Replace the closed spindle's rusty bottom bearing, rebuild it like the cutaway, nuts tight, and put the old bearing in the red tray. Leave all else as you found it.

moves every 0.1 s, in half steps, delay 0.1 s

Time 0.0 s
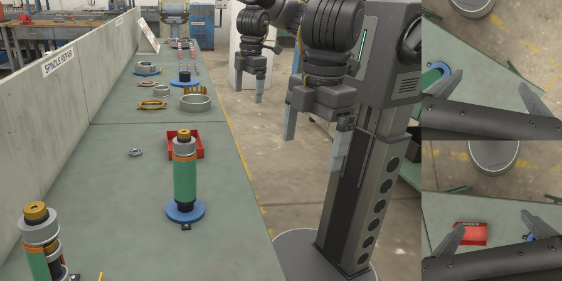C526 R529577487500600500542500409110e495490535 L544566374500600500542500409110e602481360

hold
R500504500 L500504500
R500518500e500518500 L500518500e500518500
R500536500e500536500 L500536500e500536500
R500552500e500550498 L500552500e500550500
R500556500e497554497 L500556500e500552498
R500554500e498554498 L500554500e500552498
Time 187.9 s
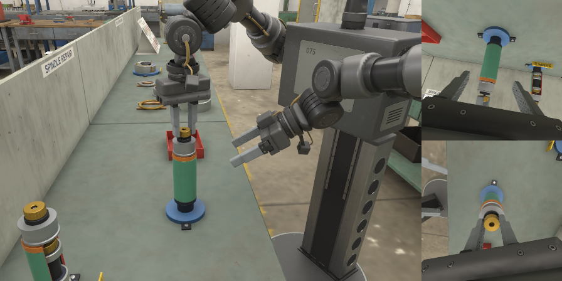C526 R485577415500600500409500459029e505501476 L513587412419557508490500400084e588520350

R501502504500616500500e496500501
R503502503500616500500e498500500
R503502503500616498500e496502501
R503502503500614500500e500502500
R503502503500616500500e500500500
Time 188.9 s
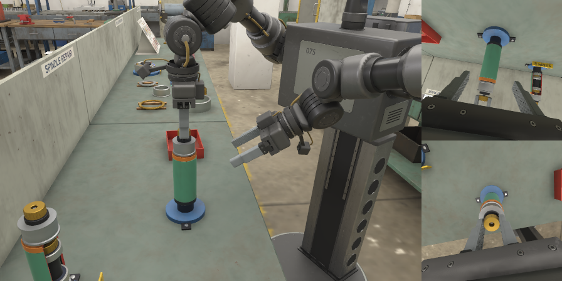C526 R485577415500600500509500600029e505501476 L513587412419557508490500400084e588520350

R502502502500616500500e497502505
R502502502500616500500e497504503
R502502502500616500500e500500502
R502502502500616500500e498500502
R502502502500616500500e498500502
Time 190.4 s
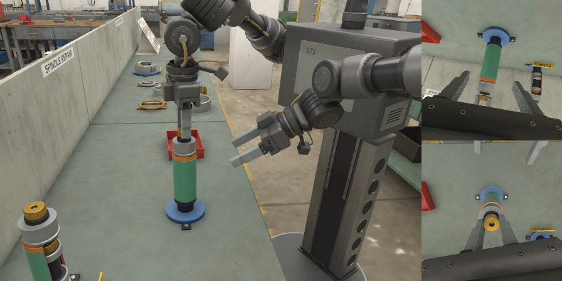C526 R485577415500600500526500403029e503505475 L513587412419557508490500400084e588520350

hold
hold
R500502502500500500513
hold
hold
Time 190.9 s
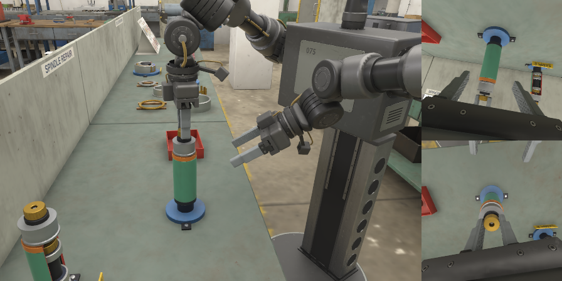C526 R485577415500600500525500403029e503505475 L513587412419557508490500400084e588520350

R500500502500498500500
R502498500500474500500e507484505
R502498500500432500500
R500498500500396500500
R500500500500384500500
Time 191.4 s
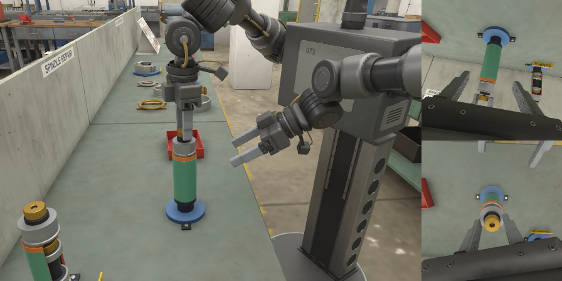C526 R485577415500600500544500410042e504503476 L513587412419557508490500400084e588520350

R500500500500380500500
R500500500500382500500
R500500502500382500500
R500498502500384500500
R500498502500382500500e505490505
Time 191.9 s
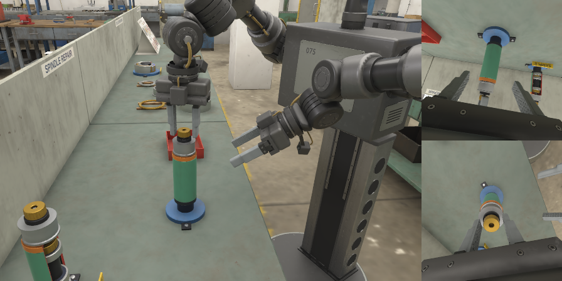C526 R485577415500600500600500500042e507497477 L513587412419557508490500400084e588520350

R500498500500382500500e500500502
R500500498500382500500e498504500
R500500500500382500500e498502500
R500500500500382500500
R500500500500382500500e500498502
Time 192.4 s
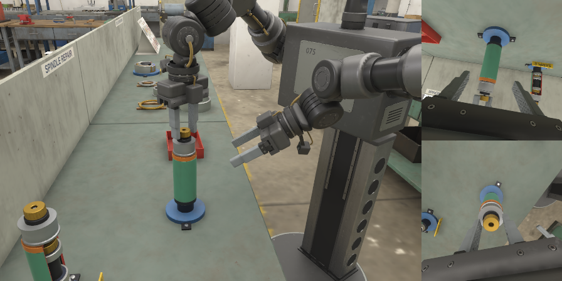C526 R485577415500600500561500579042e507497477 L513587412419557508490500400084e588520350

R500498500500382500500e500502500
R500500500500382500500e496504501
R498500500500382500500e500500502
R500500500500382500500e500498502
R500500502500380500500e500498500
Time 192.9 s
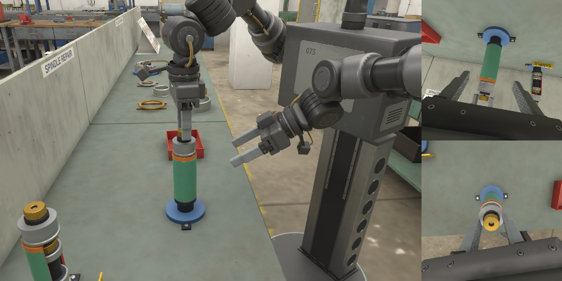C526 R485577415500600500465500593042e507496477 L513587412419557508490500400084e588520350

R500500502500380500500e500500500
R500500500500380500500e500500500
R500500500500382500500e502500500
R500498500500382500500e500498500
R500500500500382500500e500500500
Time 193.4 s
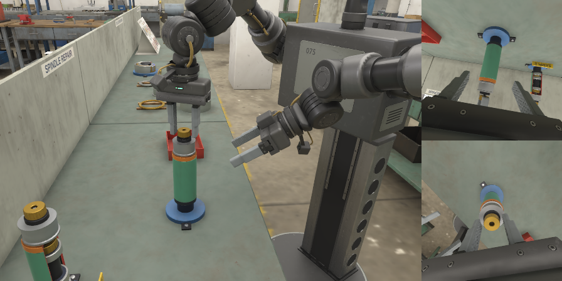C526 R485577415500600500402500518042e508496477 L513587412419557508490500400084e588519350

R500498500500382500500e498500500
R500500500500382500500e500500500
R500500500500382500500e500500502
R500500500500380500500
R500500502500380500500e509488502
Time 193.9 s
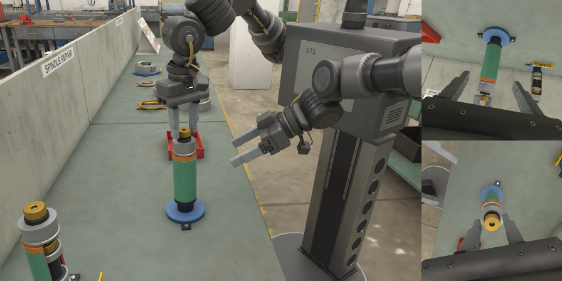C526 R485577415500600500433500426042e508496477 L513587412419557508490500400084e588520350

R502498502500380500500
R502498500500382500500
R500498500500386500500
R500498500500406500500
R500500500500448500500
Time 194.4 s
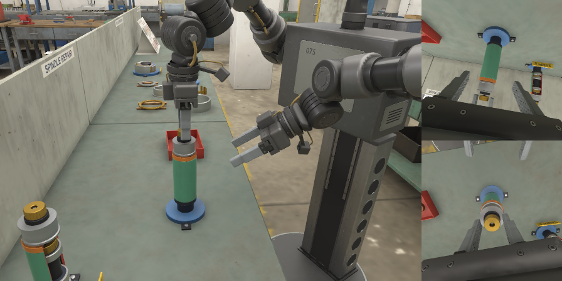C526 R485577415500600500528500404042e511492478 L513587412419557508490500400084e588520350

hold
hold
R500500502500500500460
R500500502500500500460
R500500500500500500460
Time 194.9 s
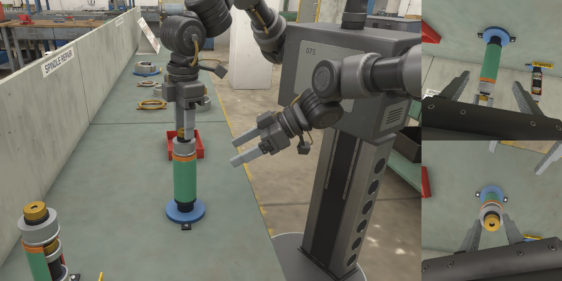C526 R485577415500600500550500413036e513491478 L513587412419557508490500400084e588520350

R500500500500502500470
hold
R500500500500500500500
R500500500500520500500
R500500500500562500500
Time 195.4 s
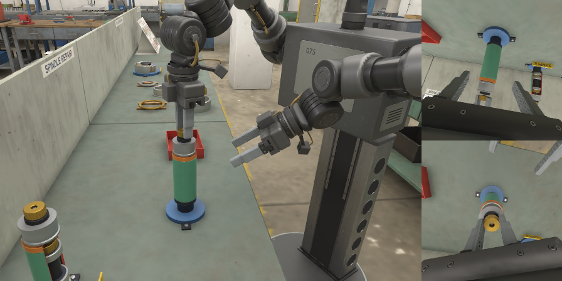C526 R485577415500600500549500413029e513491478 L513587412419557508490500400084e588520350

R500500500500600500500
R498500500500616500500
R498500502500620500500
R498500502500618500500e475528498
R498500502500618500500
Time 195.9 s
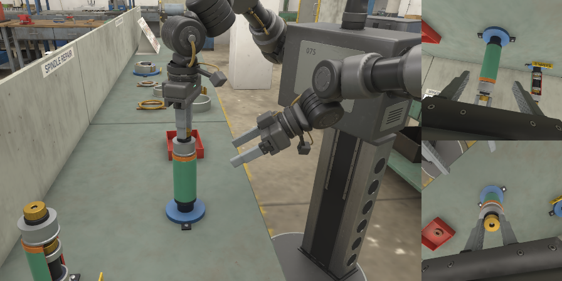C526 R485577415500600500464500407029e509494477 L513587412418557508490500400084e588520350

R498500502500618500500
R501500504500618500500
R501500504500618500500
R501500504500618500500e494510499
R501500504500620500500e498502500
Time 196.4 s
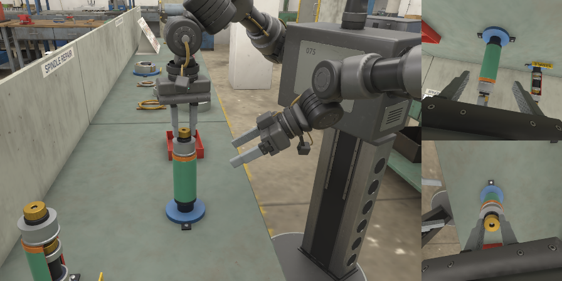C526 R485577415500600500402500482029e505501476 L513587412419557508490500400084e588520350

R501500504500618500500e500498502
R501500504500618500500e498500502
R503500505500616500500e498500502
R503500505500618500500e497500503
R503500503500618500500e500500500
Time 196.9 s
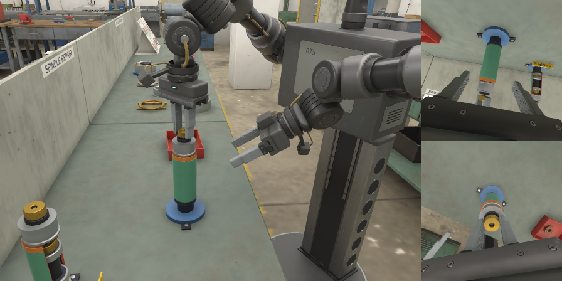C526 R484577415500600500441500581029e504501476 L513587412419557508490500400084e588520350

R503500503500618500500e502498500
R505500503500618500500e502496500
R505500503500618500500e500498500
R505500503500618500500e500500500
R505500503500618500500e500502500
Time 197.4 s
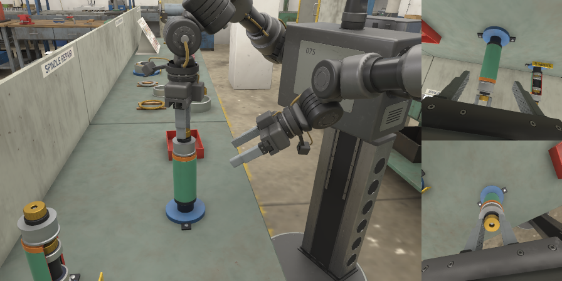C526 R484577415500600500529500596029e504501476 L513587412419557508490500400084e588519350

R504500501500618500500e500500500
R504500501500618498500e500498500
R504500501500616500500e500498500
R502500502500616500500e500498500
R502500500500620500500e500498502
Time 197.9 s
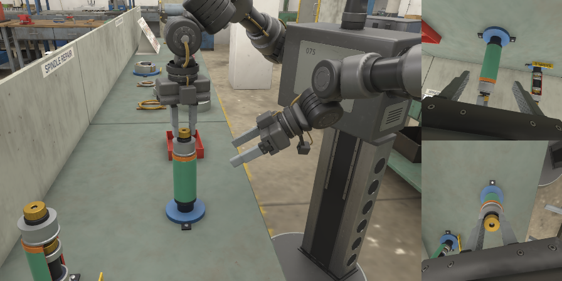C526 R485577415500600500597500526029e504501476 L513587412419557508490500400084e588520350

R502500500500620500500e500502502
R502500500500618500500e498504502
R500500500500618500500e500502500
R500500500500618500500
R500500500500620500500e492514500
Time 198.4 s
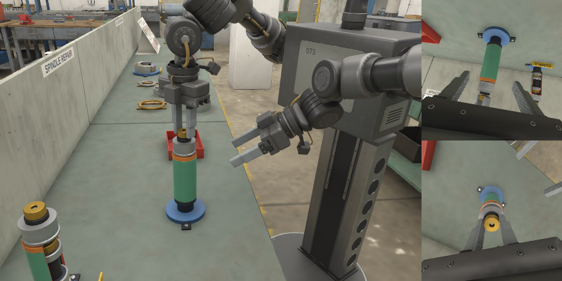C526 R485577415500600500572500431029e504502476 L513587412419557508490500400084e588520350

R500500502500598500500
R500500502500554500500
R498500502500518500500
hold
hold
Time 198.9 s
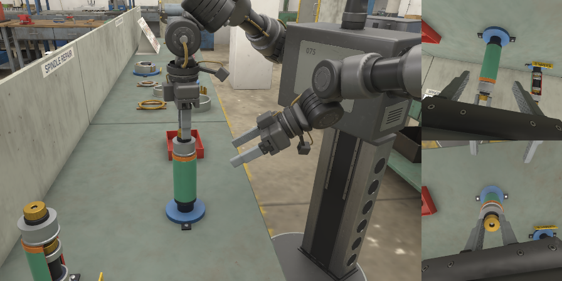C526 R485577415500600500525500403029e503504475 L513587412419557508490500400084e588520350

R498500502500500500513
hold
hold
hold
R502500500500494500500
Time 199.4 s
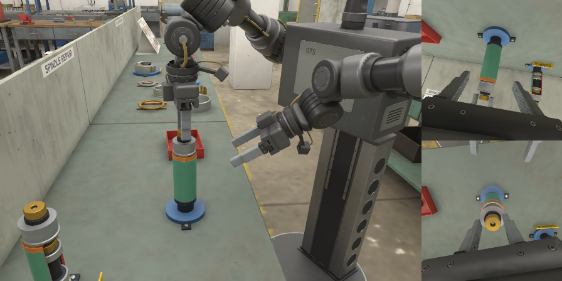C526 R485577416500600500525500403042e503504476 L513587412419557508490500400084e588520350

R502500498500458500500e507486505
R500500500500416500500
R500498500500388500500
R502498500500382500500
R500498500500380500500
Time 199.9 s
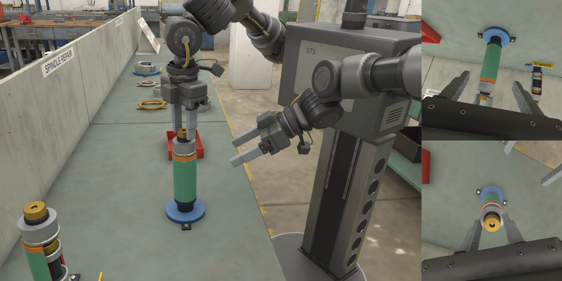C526 R485577415500600500580500441042e505500476 L513587412419557508490500400084e588520350

R500500500500382500500
R500500502500384500500
R500500502498382500500e501490506
R500498500498382500500e498498502
R500500500500382500500e498502500
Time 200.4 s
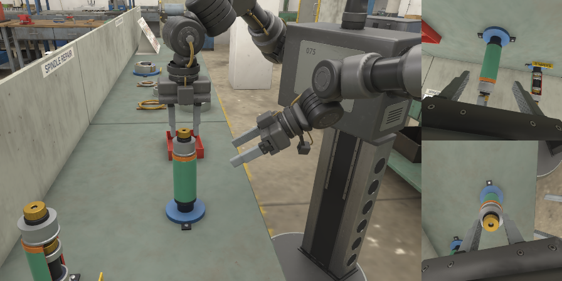C526 R485577415500600500596500528042e507496477 L513587412418557508490500400084e588520350

R500500500500380500500e502500498
R500500500500382500500e500500500
R500500500500382500500e502500500
R500500500500382500500e502498500
R500500500500382500500e500500500
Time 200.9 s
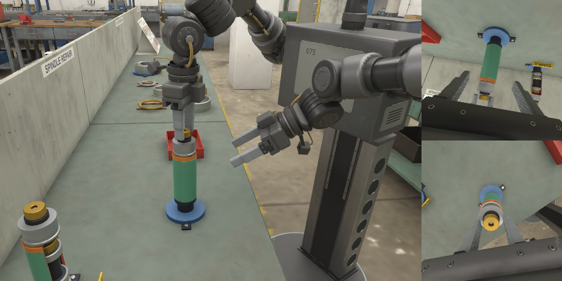C526 R485577415500600500526500597042e507497477 L513587412419557508490500400084e588520350

R500500500500382500500e498502500
R500500500500380500500e500500500
R500500502500382500500e500498500
R500498502500382500500e500500500
R500500500500382500500e500502500
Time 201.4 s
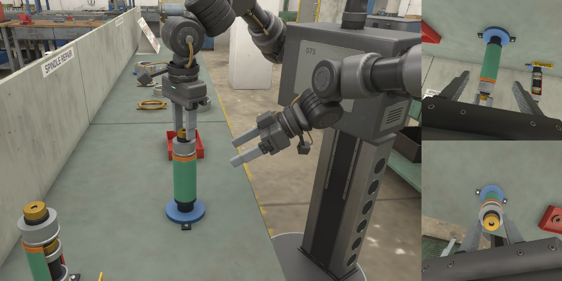C526 R485577415500600500432500573042e507496477 L513587412419557508490500400084e588520350

R500500500500380500500e502498502
R500500500500380500500e500498502
R500498500500382500500e499500504
R500500500500382500500e498502500
R500500500500382500500e500500502
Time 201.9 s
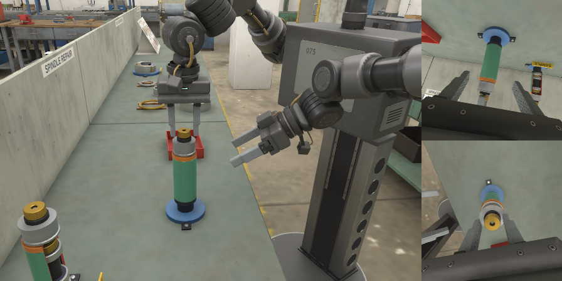C526 R485577415500600500402500479042e508496477 L513587412419557508490500400084e588520350

R500500500500382500500e500498502
R500500500500382500500e500498502
R500500500500380500500
R500500500500380500500
R500498500500380500500
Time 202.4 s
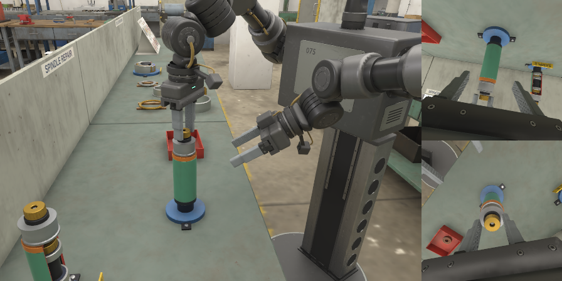C526 R485578415500600500477500403042e509494478 L513587412419557508490500400084e588520350

R500498502500382500500
R500498502500386500500
R500500502500422500500
R500500500500466500500
hold
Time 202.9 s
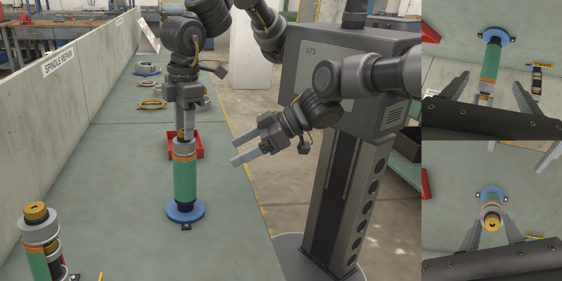C526 R485577416500600500549500413042e513491478 L513587412419557508490500400084e588520350

R500500500500500500460
R500500500500502500460
R500500500500502500460
hold
R500498502500504500500
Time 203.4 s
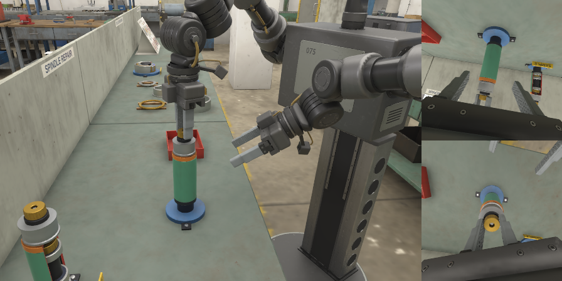C526 R485577415500600500550500413029e513491478 L513587412419557508490500400084e588520350

R500500500500540500500
R500500500500584500500
R500500500500612500500
R500500500500618500500
R498500502500620500500e473530498
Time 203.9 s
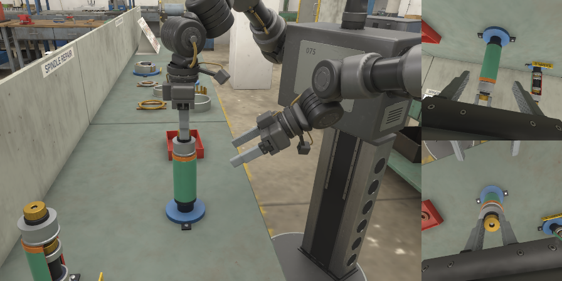C526 R485577415500600500495500400029e511493478 L513587412419557508490500400084e588520350

R498500502500620500500
R498500502500620500500
R501500504500618500500
R501500504500618500500
R501500504500618500500e491514498
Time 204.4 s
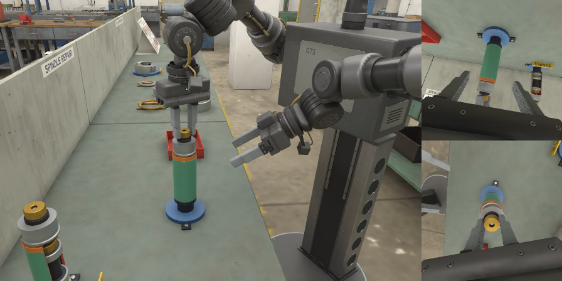C526 R485578415500600500412500453029e506499476 L513587412419557508490500400084e588520350

R501500504500618500500e496506501
R501500504500618500500e500500500
R501500504500618500500e498498502
R503500503500618500500e498500502
R503500503500618500500e498500502
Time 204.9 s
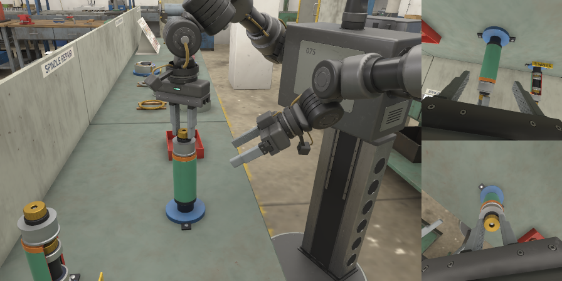C526 R485578415500600500414500550029e504501476 L513587412419557508490500400084e588520350

R503500503500620500500e498502500
R503500503500618500500e498500500
R503500503500618500500e500500500
R503500503500618500500e500498500
R505500503500618500500e500498502
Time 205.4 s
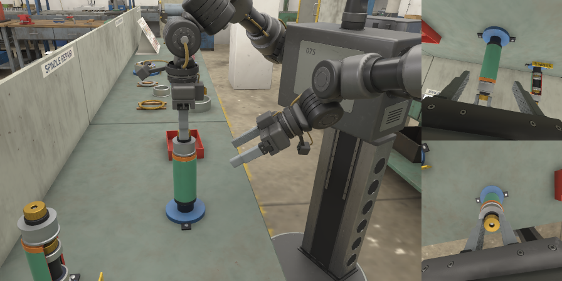C526 R484578415500600500498500600029e504502476 L513587412419557508490500400084e588520350

R505500503500618500500e500496502
R504500501500616500500e502498500
R504500501500618500500e500498500
R504500501500618500500e500502500
R502500502500618500500e500500500
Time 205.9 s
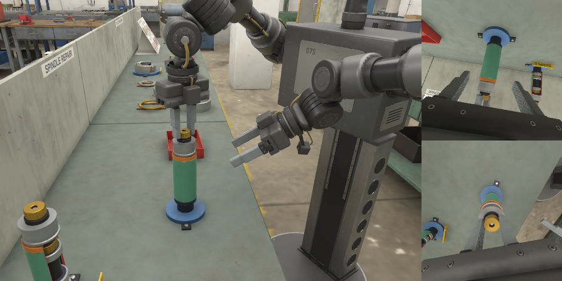C526 R485578415500600500590500544029e504502476 L513587412419557508490500400084e588520350

R502500502500618500500e500500500
R502500500500618500500e500500500
R502500500500618500500e502498500
R502500500500618500500
R500500500500618500500e498506498
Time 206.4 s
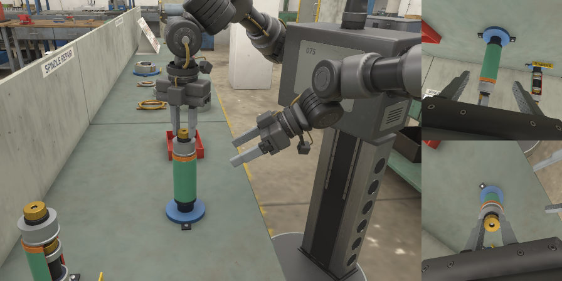C526 R485578415500600500585500447029e504502476 L513587412419557508490500400084e588520350

R500500500500620500500
R500500500500614500500
R500500500500578500500
R500500502500534500500
hold
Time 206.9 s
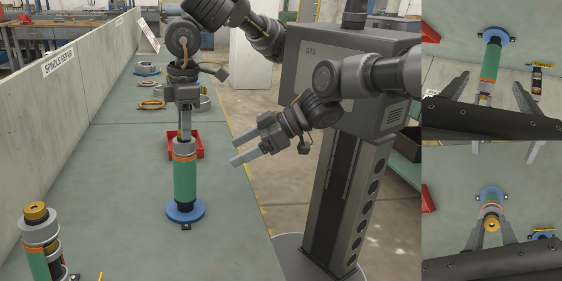C526 R485578415500600500526500403029e502505475 L513587412419557508490500400084e588520350

hold
R500498502500500500514
hold
hold
hold
R500500500500494500500
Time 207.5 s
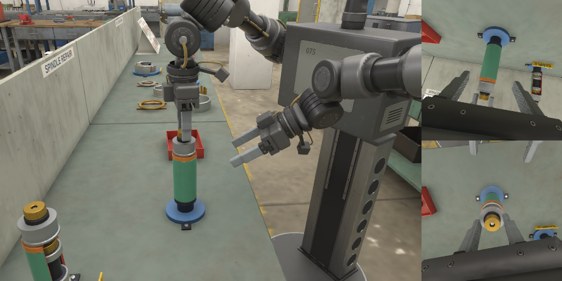C526 R485578416500600500525500403043e502505475 L513587412419557508490500400084e588520350

R500500498500458500500e510480506
R500500500500416500500
R500500502500388500500
R500500502500382500500
R500500500500382500500
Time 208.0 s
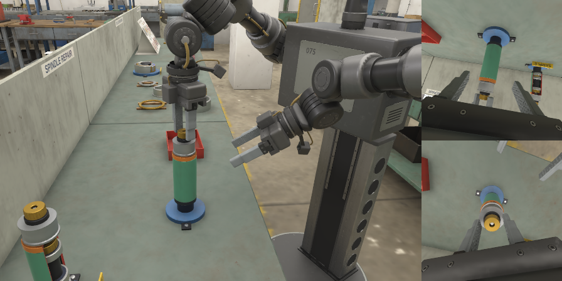C526 R485578415500600500567500426043e504501476 L513587412419557508490500400084e588520350

R500500500500382500500
R500500500500382500500
R500498500500380500500e507488505
R500498500500382500500e504496501
R500500500500382500500e498502502
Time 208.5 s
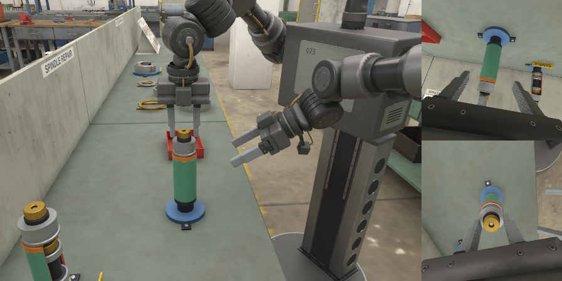C526 R485578415500600500596500528043e507497477 L513587412418557508490500400084e588520350

R498500500500382500500e498500502
R500500500500382500500e500498502
R500498502500380500500e500498502
R500500502500382500500e498502500
R500500500500382500500e498502500
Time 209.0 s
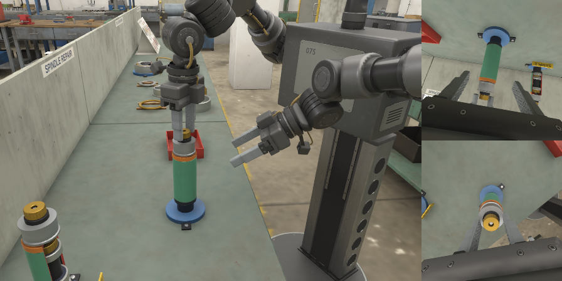C526 R485578416500600500526500597043e507497477 L513587412419557508490500400084e588520350

R500500500500382500500e500500500
R500500500500380500500e502498500
R500500500500382500500e500500500
R500500500500382500500
R500500500500382500500e500498502
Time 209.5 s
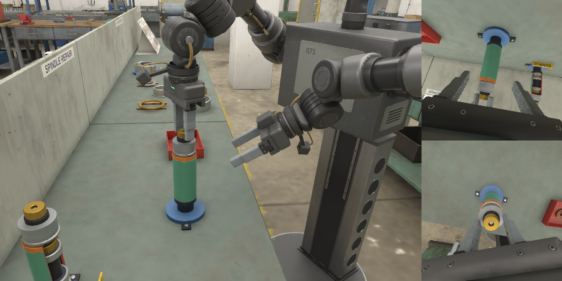C526 R485578415500600500431500573043e507496477 L513587412419557508490500400084e588520350

R500498500500380500500e498502502
R500500500500380500500e496504501
R500500500500382500500e500500500
R500500500500382500500e500498502
R500500502500382500500e500500502
